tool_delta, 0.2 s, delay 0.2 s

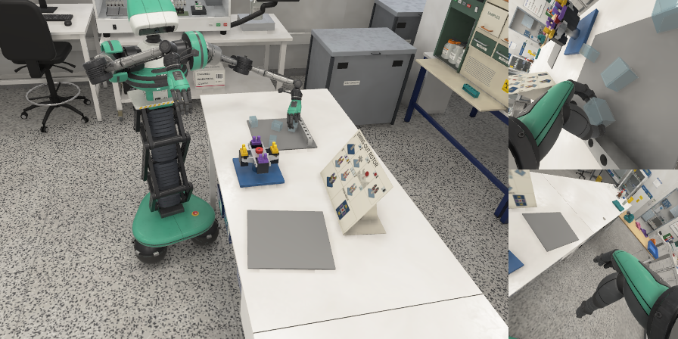R -238 791 1423, 0 100 0, 46 0 -89, 96, tips 15 -12 123, 21 106 124, 4 106 125, -13 107 122, -28 104 102. L 285 1201 1989, 20 98 -8, 37 0 93, 52, tips 15 -12 125, 24 -78 126, 6 -78 125, -10 -40 66, -21 -40 59. Base. Camera 1245, 3 61 79, 100 -5 0

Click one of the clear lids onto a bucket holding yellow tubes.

R500500500 L498500495500500500483t501486498i500506499m500506498r500500497l500500498 B500500500
